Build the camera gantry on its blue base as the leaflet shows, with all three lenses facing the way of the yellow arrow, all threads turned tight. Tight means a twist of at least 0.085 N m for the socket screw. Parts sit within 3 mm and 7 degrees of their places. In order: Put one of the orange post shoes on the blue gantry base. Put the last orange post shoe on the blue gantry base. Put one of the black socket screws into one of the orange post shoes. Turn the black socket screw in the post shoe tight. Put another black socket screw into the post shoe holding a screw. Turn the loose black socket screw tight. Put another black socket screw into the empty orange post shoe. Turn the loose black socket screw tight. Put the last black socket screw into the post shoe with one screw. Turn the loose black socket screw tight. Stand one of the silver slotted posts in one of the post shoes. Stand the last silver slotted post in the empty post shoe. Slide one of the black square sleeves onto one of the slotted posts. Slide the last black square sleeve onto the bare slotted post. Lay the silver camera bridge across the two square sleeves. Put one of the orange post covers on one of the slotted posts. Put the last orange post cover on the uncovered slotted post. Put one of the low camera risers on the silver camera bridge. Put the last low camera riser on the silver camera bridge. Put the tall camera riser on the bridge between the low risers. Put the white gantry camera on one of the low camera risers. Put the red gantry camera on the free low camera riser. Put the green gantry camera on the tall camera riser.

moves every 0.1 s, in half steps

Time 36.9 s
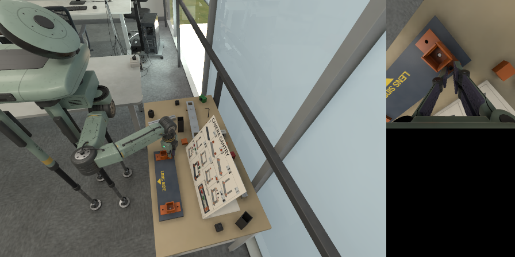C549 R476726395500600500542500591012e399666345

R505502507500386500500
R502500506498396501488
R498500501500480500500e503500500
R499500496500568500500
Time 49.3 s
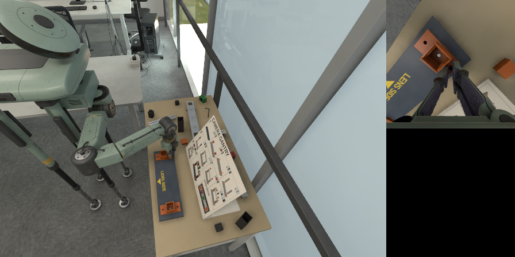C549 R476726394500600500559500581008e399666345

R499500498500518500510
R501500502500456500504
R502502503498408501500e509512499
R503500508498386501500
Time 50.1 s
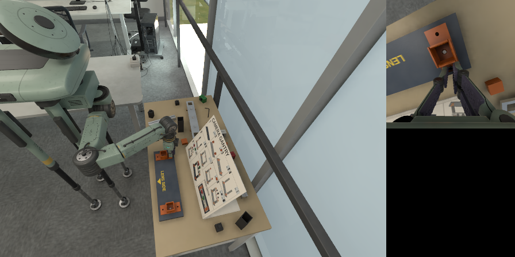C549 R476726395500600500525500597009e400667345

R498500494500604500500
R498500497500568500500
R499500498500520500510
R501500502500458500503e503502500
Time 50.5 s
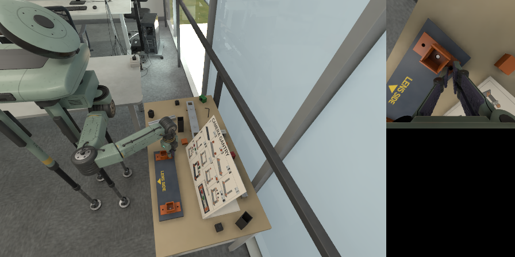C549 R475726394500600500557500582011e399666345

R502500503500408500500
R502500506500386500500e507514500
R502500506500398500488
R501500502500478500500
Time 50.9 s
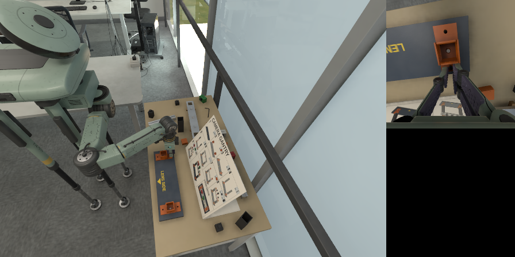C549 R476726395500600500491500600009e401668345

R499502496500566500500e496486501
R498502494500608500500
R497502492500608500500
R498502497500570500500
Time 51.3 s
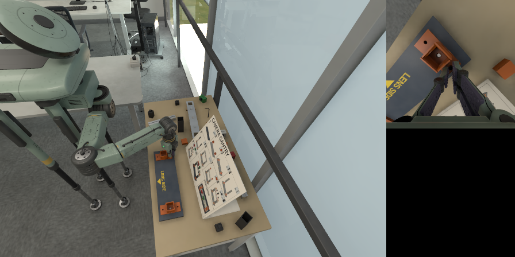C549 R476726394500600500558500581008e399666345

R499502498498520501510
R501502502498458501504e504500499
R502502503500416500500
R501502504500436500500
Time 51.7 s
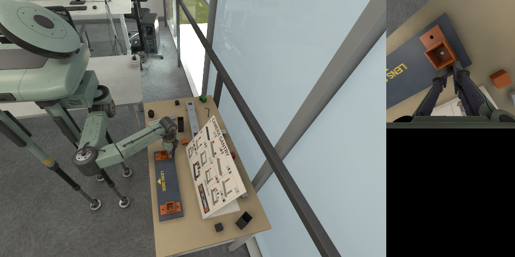C549 R476726394500600500528500596012e400667345

R501500502500476500500
hold
hold
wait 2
R500500503500450500500e500498500
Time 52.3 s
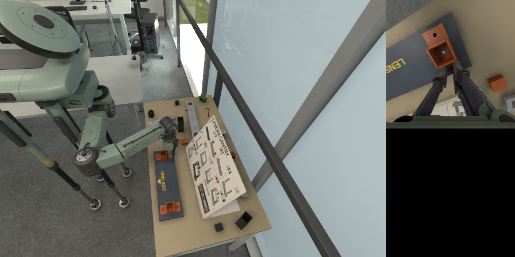C549 R476726395500600500523500597012e400668345

R500502507500410500500
R499502506500434500500
hold
hold
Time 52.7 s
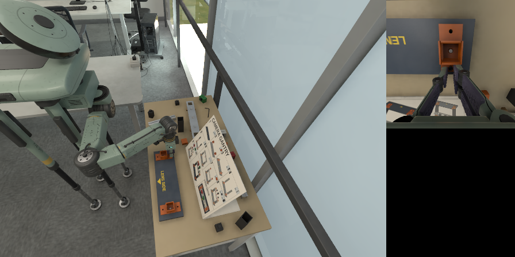C549 R476726395500600500479500598012e401669345

hold
R500500497500550500488
R499500496500598500500e496484501
R498500494500614500500
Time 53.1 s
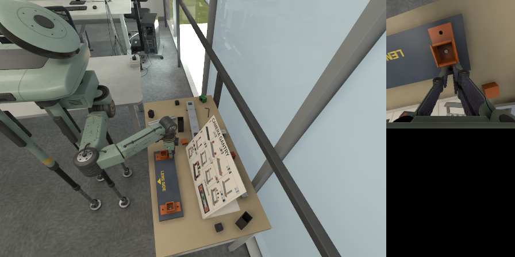C549 R476726395500600500516500599010e400667345

R498500494500606500500e493484500
R498500497500568500500
R499500498500518500503
R501500502500458500500
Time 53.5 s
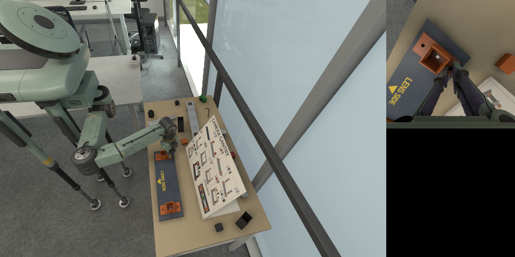C549 R475726394500600500561500579010e399665345

R502500503500406500500e504512499
R502500506500386500500
R500500507500400500488e507510500
R500500503500480500500
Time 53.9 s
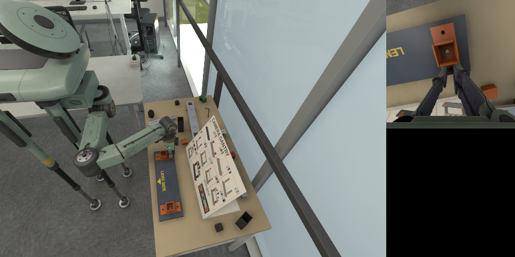C549 R476726395500600500492500600012e400668345

R499500496500570500500
R498500494500608500500e496484501
R498500494500604500500
R498500497500566500500
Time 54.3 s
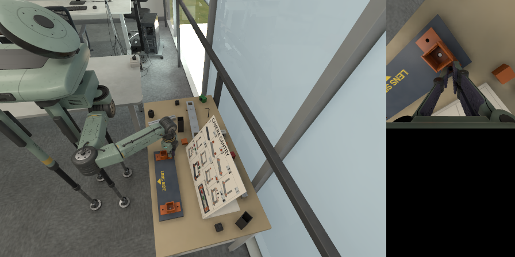C549 R475726394500600500553500585009e399666345

R499500498500520500510
R501500502500458500504e503500500
R502500503500408500500
R502500506500386500500e507514500
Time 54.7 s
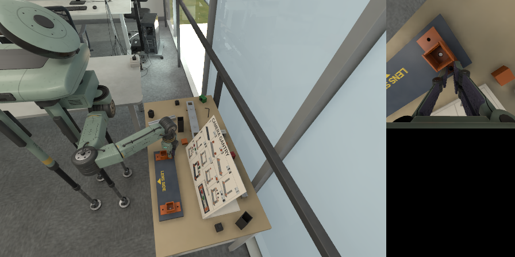C549 R476726394500600500532500595013e400667345

R502500506500398500487
R501500502500482500500
R499500496500570500500e498488501
R498500494500606500500
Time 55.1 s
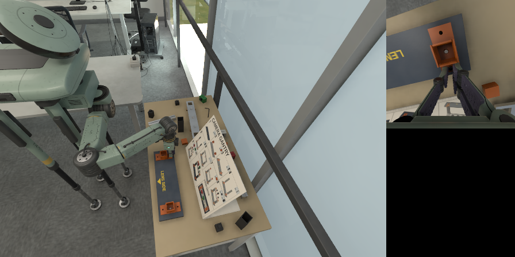C549 R476726395500600501515499599009e400668345

R498500494498606501500
R498500497500568500500e496488501
R499500498500518500510
R501500502500458500504
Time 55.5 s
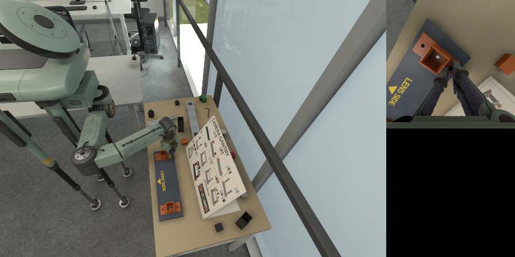C549 R475726394500600500561500579009e399666345

R503498505500408500500e507512500
R502498506500384500500
R500500507499398498487e506510501
R500502503500480500500
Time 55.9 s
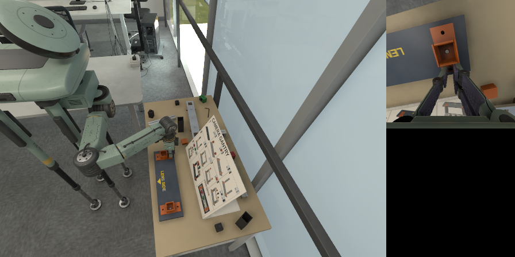C549 R476726395500600500493500600010e400668345

R499500496500566500500
R498500494500608500500e496484501
R498500494500608500500
R499500496500570500500
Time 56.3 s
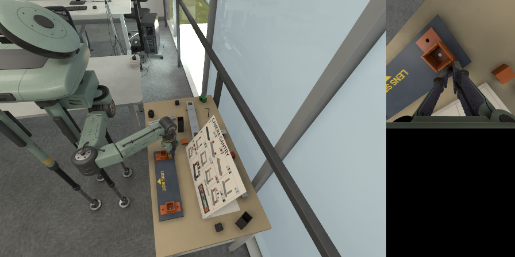C549 R475726394500600500553500585009e399666345

R499500498500520500510
R501500502500458500503e503500500
R503500505500406500500
R502500506500386500500e507514500
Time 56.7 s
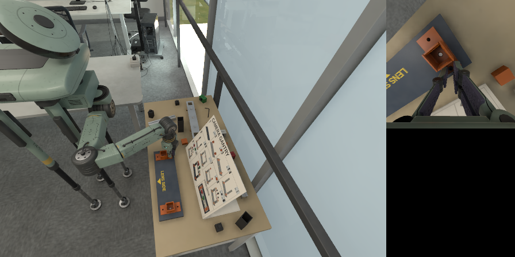C549 R476726395500600500531500595012e400667345

R502500506500398500488
R500500500498482501500
R499500496500568500500e497488500
R498500494500608500500
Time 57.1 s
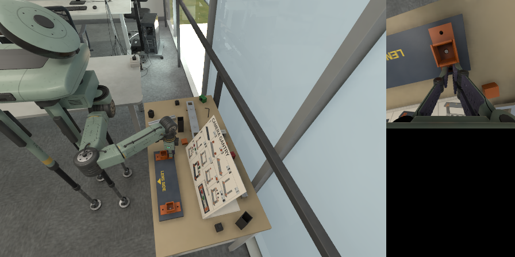C549 R476726395500600500514500599009e400668345

R498500494500608500500
R498500497500568500500e496488501
R499500498500518500510
R501500502500458500504
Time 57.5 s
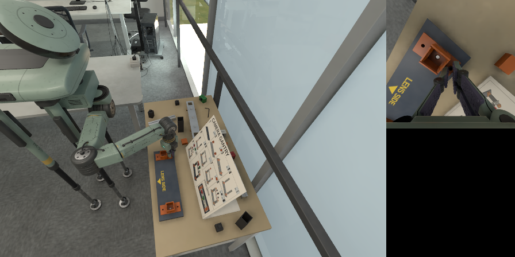C549 R475726394500600500561500579009e399666345

R502500503500408500500e507512500
R502500506499386498500
R500500507499398498488
R500502503498482501500e503498500
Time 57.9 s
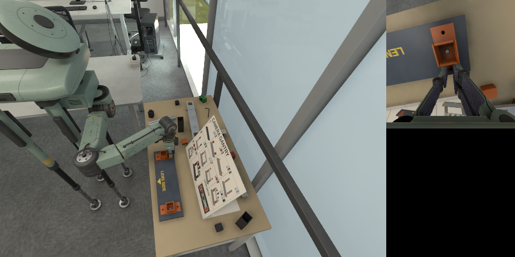C549 R476726395500600500492500600010e400669345

R499500496500570500500
R500500493500608500500e496484501
R498500494500608500500
R499500496500566500500
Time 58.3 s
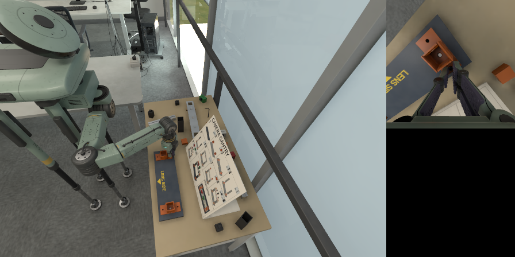C549 R475726394500600500554500584009e400666345

R500500497500518500510
R501500502500458500504e503500500
R503500505500408500500
R503502508500384500500e507514500
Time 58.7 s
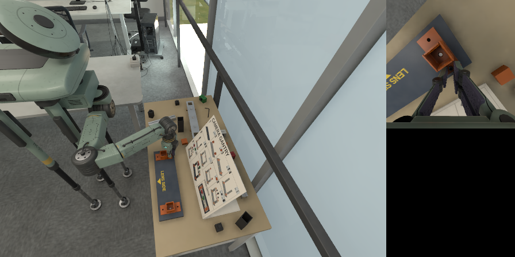C549 R476726395500600500533500595013e400667345

R502502506500396500487e507510500
R500500500500482500500
R499500496500568500500
R498500494500606500500e493484500
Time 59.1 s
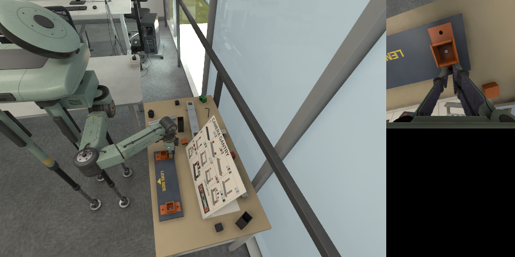C549 R476726395500600500515500599009e400668345

R498500494500606500500
R498498497500568500500
R499498498500520500510
R501498502498458501503
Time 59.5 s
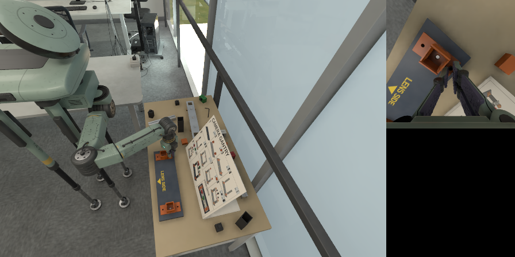C549 R475726394500600500561500579010e399666345

R502498506498408501500e507506500
R503500508500384500500
R502502506500400500488e504512499
R500502500500482500500
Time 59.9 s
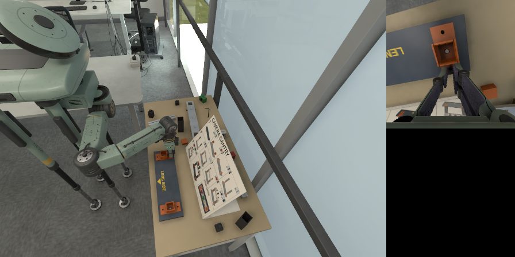C549 R476726395500600500493500600010e401669345

R499500496500568500500e497488500
R498500494500608500500
R498500494500608500500e493484500
R498500497500568500500
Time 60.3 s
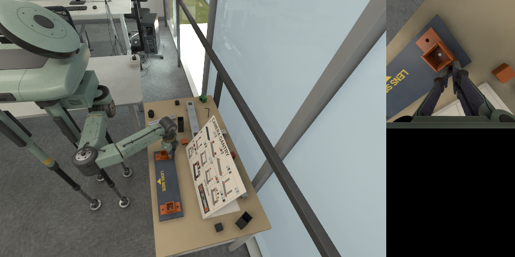C549 R476726394500600500554500584008e400666345

R499500498500518500510
R501500502500456500504
R501500504500406500500e507512500
R503502508500386500500
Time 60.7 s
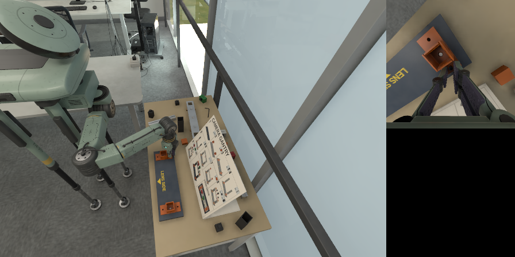C549 R476726395500600500532500595012e400667345

R500500507500390500500e507512500
R501500504500434500500
R501500502499476498500
hold
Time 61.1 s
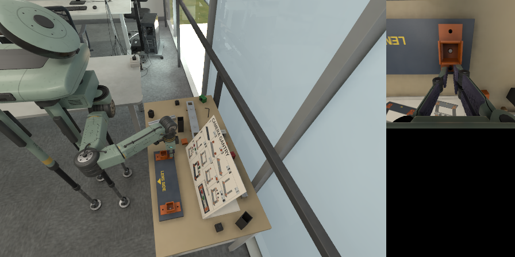C549 R476726396500600500479500598012e401669345

R500500500500500500500
hold
R500500500500508500488
R499500496500550500500
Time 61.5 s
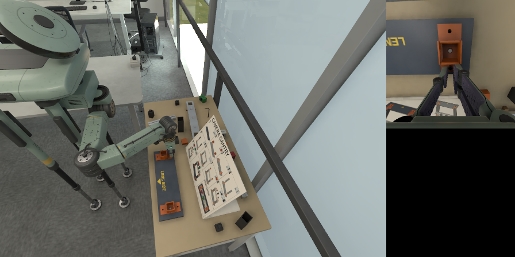C549 R476726395500600500486500599010e401669345

R498502494500592500500e496486501
R497502492501612502500
R495502493501604502500e496484501
R498500497500568500500
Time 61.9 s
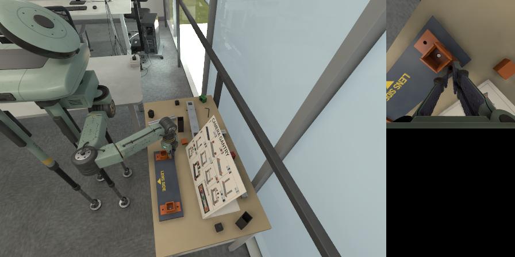C549 R476726394500600500558500581008e400666345

R499500498498518501510
R500500503498458501504
R501502504500408500500e504514499
R503502508500386500500
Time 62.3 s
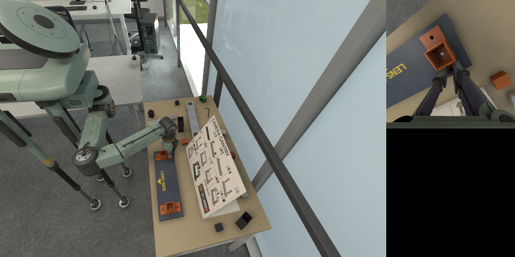C549 R476726395500600500522500598012e400667345

R502500506500396500488
R501500502500480500500e500498500
R499500496500568500500
R498500494500608500500
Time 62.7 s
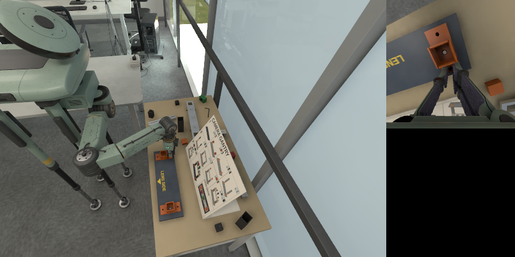C549 R476726395500600500525500597009e400668345

R498500494500606500500e494484499
R499500496500570500500
R499500498500520500510
R501500502500458500503
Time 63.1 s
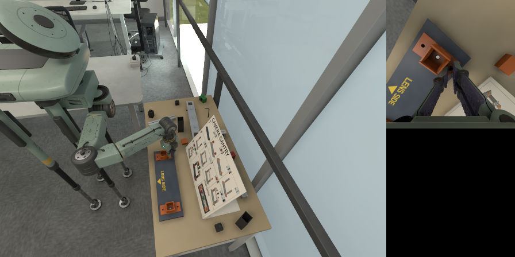C549 R475726394500600500557500582011e399666345

R502500503500406500500e507512500
R502498506500386500500
R502500506500398500488e504510499
R501500502500482500500
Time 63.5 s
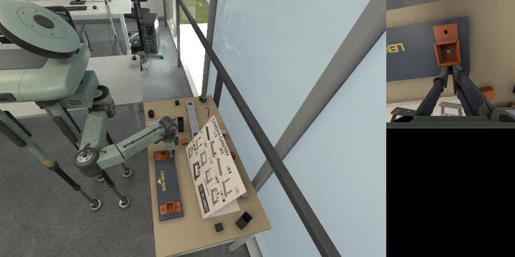C549 R476726395500600500492500600010e401669345

R499500496500568500500
R498500494500608500500e494484499
R498500494498606501500
R498502497498570501500
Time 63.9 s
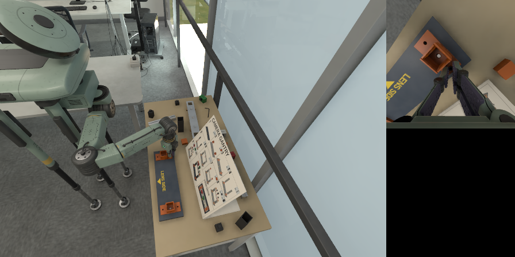C549 R475726394500600500558500581008e400666345

R499502498500518500510
R501500502500456500504e499504498
R502502503500406500500
R503502508500386500500e507514500
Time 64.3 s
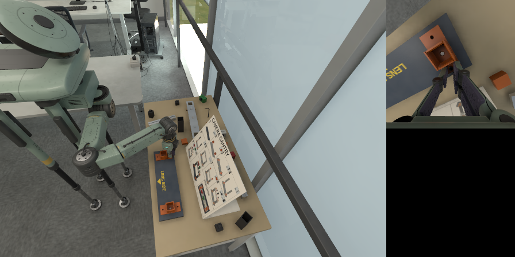C549 R476726395500600500521500598012e400668345

R500500507500396500488e507508500
R500500500500480500500
R499500496500568500500
R498500494500608500500e493484500
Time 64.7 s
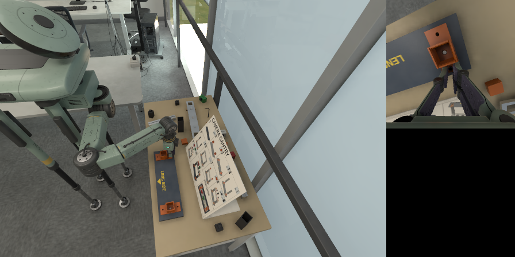C549 R476726395500600500525500597009e400669345

R498500494500606500500
R499500496500570500500
R499500498500520500510
R501500502500458500504e503500500
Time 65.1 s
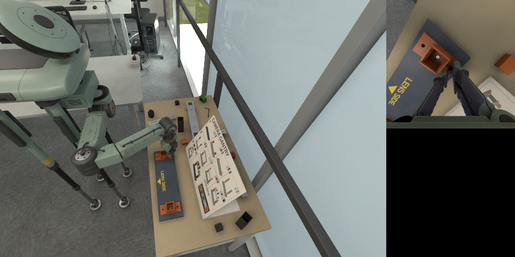C549 R475726394500600500557500582012e399667345

R502500503500406500500
R502500506500386500500e507514500
R500500507500400500487
R501500502499480498500
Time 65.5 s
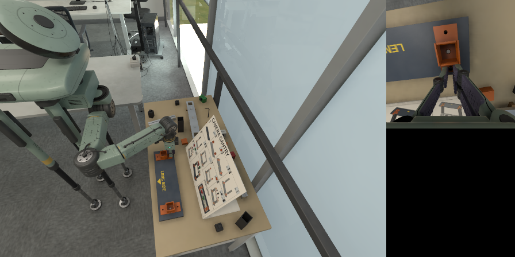C549 R476726395500600500490500600010e401669345

R499500496499568498500e497488500
R500500493500608500500
R498500494501608502500e496482501
R499500496500566500500
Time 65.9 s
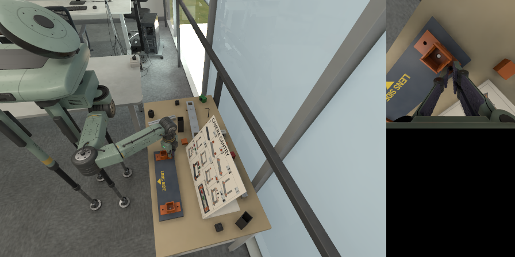C549 R475726394500600501558500581009e400666345

R499500498500518500510
R501500502498458501504
R502500503498408501500e507510500
R502500506500388500500
